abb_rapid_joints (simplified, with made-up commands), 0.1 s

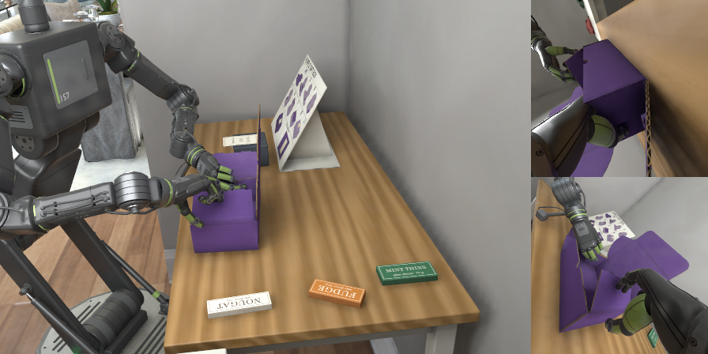R joints 31 36 -28 88 93 -58 -68, 532 -141 118, 31 36 -88, 18 88 43, 59, tips 15 10 125, 24 83 125, 6 85 125, -10 40 66, -21 39 60. L joints 29 36 -70 107 -29 -45 2, 510 88 54, 87 29 -40, -31 95 1, 0, tips 17 -36 124, 25 -48 125, 6 -48 126, -10 -43 56, -22 -42 51. Torso joints 458. Base. Camera 1048 -1016 701, -34 82 -45, 93 36 -6
T_ROB_R: MoveAbsJ [31.5,36.1,-27.5,87.9,93.2,-58.5,-68.2], v10, fine, tool0;
T_ROB_R: g_MoveTo 59.2;
T_ROB_R: Set_thumb [15.1,9.6,124.6];
T_ROB_R: Set_index [23.7,83.1,125.4];
T_ROB_R: Set_middle [6.1,84.5,125.4];
T_ROB_R: Set_ring [-9.7,40.4,66.1];
T_ROB_R: Set_little [-20.8,38.7,59.7];
T_ROB_L: MoveAbsJ [29.4,36.1,-70.0,107.4,-28.7,-44.7,2.2], v10, fine, tool0;
T_ROB_L: g_MoveTo 0.0;
T_ROB_L: Set_thumb [16.8,-36.4,124.3];
T_ROB_L: Set_index [25.3,-48.3,124.6];
T_ROB_L: Set_middle [6.2,-47.9,125.5];
T_ROB_L: Set_ring [-10.1,-43.1,56.0];
T_ROB_L: Set_little [-22.0,-42.1,50.9];
Set_torso [458.4];
Set_base [0.0,0.0,0.0];

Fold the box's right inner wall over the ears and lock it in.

T_ROB_R: MoveAbsJ [33.1,31.8,-28.1,79.7,98.4,-63.7,-81.3], v400, fine, tool0;
T_ROB_R: g_MoveTo 59.9;
T_ROB_R: Set_thumb [15.2,9.5,124.6];
T_ROB_R: Set_index [23.6,84.7,125.4];
T_ROB_R: Set_middle [6.0,84.8,125.3];
T_ROB_R: Set_ring [-9.8,40.6,66.1];
T_ROB_R: Set_little [-20.5,38.7,59.7];
T_ROB_L: MoveAbsJ [27.6,35.5,-69.5,105.5,-34.9,-43.5,3.9], v80, fine, tool0;
T_ROB_L: Set_thumb [19.9,-72.5,106.2];
T_ROB_L: Set_index [18.1,-33.3,116.7];
T_ROB_L: Set_middle [4.0,-31.3,113.9];
T_ROB_L: Set_ring [-10.6,-42.7,55.7];
T_ROB_L: Set_little [-21.7,-42.1,50.8];
Set_base [0.0,-0.1,0.0];
